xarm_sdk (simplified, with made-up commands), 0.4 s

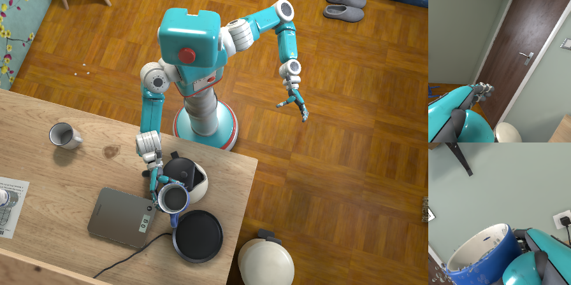R 417 -265 331, 89 43 -16, 44 -90 1, 63, tips 9 -9 81, 13 74 80, 2 73 81, -9 72 80, -19 67 68. L 335 201 133, 49 -85 -17, -87 -50 0, 63, tips 10 20 75, 13 -82 75, 2 -81 76, -9 -82 73, -19 -79 59. Camera 539 -181 1187, -23 10 -97, 48 87 -3
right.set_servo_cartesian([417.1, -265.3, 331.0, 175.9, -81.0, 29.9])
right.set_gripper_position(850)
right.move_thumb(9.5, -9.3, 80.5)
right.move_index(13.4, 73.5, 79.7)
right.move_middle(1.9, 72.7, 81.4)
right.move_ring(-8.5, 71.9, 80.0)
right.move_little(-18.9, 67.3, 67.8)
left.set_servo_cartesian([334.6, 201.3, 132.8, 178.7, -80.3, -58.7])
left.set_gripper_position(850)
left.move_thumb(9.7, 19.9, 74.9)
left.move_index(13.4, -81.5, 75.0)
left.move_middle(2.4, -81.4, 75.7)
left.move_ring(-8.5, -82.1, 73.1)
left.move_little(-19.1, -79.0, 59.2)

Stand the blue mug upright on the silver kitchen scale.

right.set_servo_cartesian([401.0, -343.6, 316.5, 176.1, -81.0, 29.2])
right.set_gripper_position(774)
right.move_thumb(8.9, 25.5, 79.5)
right.move_index(14.2, 55.4, 83.7)
right.move_middle(2.8, 57.6, 82.4)
right.move_ring(-7.0, 58.0, 82.9)
right.move_little(-18.0, 63.9, 69.6)
left.set_servo_cartesian([334.6, 201.0, 132.9, 178.6, -80.3, -58.6])
left.move_thumb(9.5, 20.3, 74.0)
left.move_middle(2.4, -82.1, 76.1)
left.move_ring(-8.4, -82.1, 73.1)
left.move_little(-18.9, -78.5, 59.2)
